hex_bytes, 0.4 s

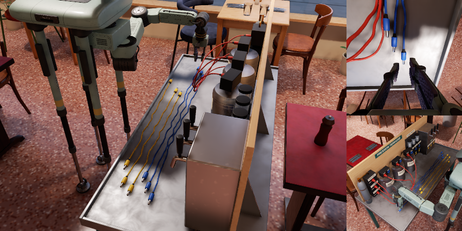R 153 840 1642, -1 99 12, -96 -4 29, 25. Base. Camera 922, 0 62 79, 100 0 0

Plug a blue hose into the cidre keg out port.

8447FD860800800800CA0800800800
